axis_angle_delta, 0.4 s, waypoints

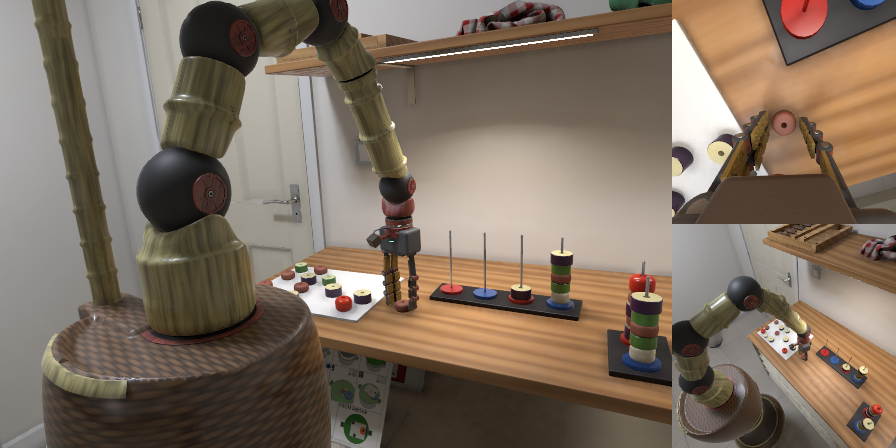R 576 2 32, 1 0 -100, -18 -98 0, 50. Base. Camera -320 -594 482, 73 65 -23, 65 -76 -8

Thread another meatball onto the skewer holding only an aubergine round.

position: 0.1 0.0 0.0; rotation: -0.96 0.28 0.07 0.2; gripper: 3.8
base: 0.0 -0.1 0.0
